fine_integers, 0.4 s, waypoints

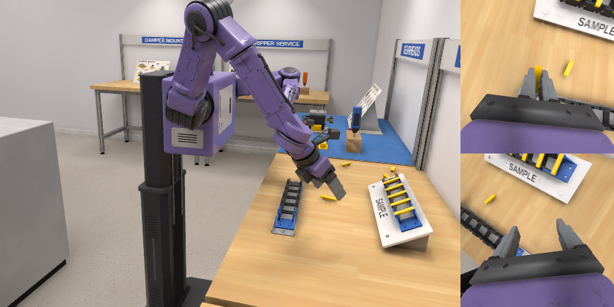R 488 -292 161, 49 41 -77, 64 -77 0, 75. L 446 92 95, 66 2 -75, 3 -100 0, 14. Base. Camera 425 -1237 537, -21 93 -30, 97 22 2
48802,-29158,16061,-25840,-9359,-9402,7488,44566,9204,9475,-29261,-497,-11023,1385,0,0,0

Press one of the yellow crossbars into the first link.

48797,-29156,16069,-25835,-9360,-9405,7488,38953,3217,7395,-29441,358,-11102,0,-1,2,-2
